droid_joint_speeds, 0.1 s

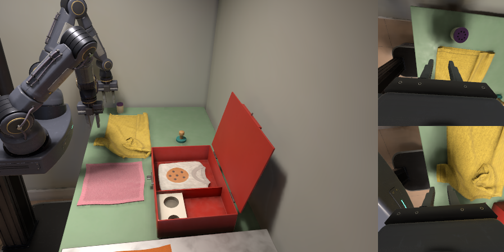R joints -32 55 27 115 -57 45 13, 272 85 115, 5 0 -100, 100 0 5, 31. L joints -2 25 -39 125 2 21 55, 323 368 107, 5 0 -100, 100 0 5, 38. Torso joints 559. Base. Camera 493 -1103 815, 18 84 -51, 98 -16 7

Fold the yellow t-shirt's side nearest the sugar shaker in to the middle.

[-0.04, 0.04, -0.07, 0.00, -0.03, -0.07, 0.03, 0.72, 0.07, 0.06, 0.05, 0.00, 0.05, -0.06, -0.05, 0.66, -0.090, 0.000, 0.000, 0.00]
